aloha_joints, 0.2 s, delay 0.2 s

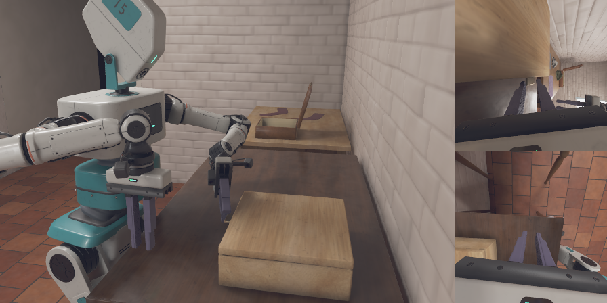R joints 118 77 -104 113 -79 99 121, 380 -380 976, 0 0 -100, -100 -9 0, 22. L joints 71 36 -89 120 -147 30 136, 456 -97 937, 41 -81 -41, 22 -35 91, 27. Torso joints 320. Base. Camera 859 -1064 1416, -37 89 -28, 92 38 0
[1.237, 0.634, -1.556, 2.087, -2.573, 0.525, 2.368, 0.21, 2.060, 1.349, -1.819, 1.978, -1.381, 1.735, 2.112, 0.17, 0.320, 0.000, 0.000, 0.000]

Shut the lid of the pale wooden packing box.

[1.225, 0.630, -1.556, 2.084, -2.591, 0.533, 2.361, 0.21, 2.060, 1.349, -1.819, 1.978, -1.381, 1.734, 2.112, 0.17, 0.320, 0.000, 0.000, 0.000]
